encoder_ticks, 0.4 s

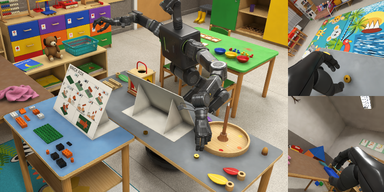R joints 138 85 -111 136 21 -70 79, 513 -373 1071, 73 -22 -64, 62 -19 77, 26, tips 15 26 124, 24 67 126, 6 67 126, -10 41 66, -21 39 60. L joints 109 80 -108 49 73 -55 43, 446 802 821, 0 0 -100, -43 -90 0, 36, tips 15 -21 124, 24 -73 125, 6 -73 125, -10 -40 66, -21 -39 60. Torso joints 172. Base. Camera 1268 1744 1812, -41 -76 -51, -88 47 2
3614,3017,790,3601,2287,1256,2948,26,15,26,124,24,67,126,6,67,126,-10,41,66,-21,39,60,3293,2955,815,2611,2882,1428,2533,36,15,-21,124,24,-73,125,6,-73,125,-10,-40,66,-21,-39,60,172,0,0,2048

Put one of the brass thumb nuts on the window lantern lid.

3614,3016,790,3602,2286,1253,2950,26,15,26,125,24,67,126,6,67,126,-10,41,66,-22,39,59,3285,2954,814,2610,2885,1436,2537,36,15,-22,124,24,-72,125,6,-73,125,-11,-40,66,-21,-39,59,172,0,0,2048
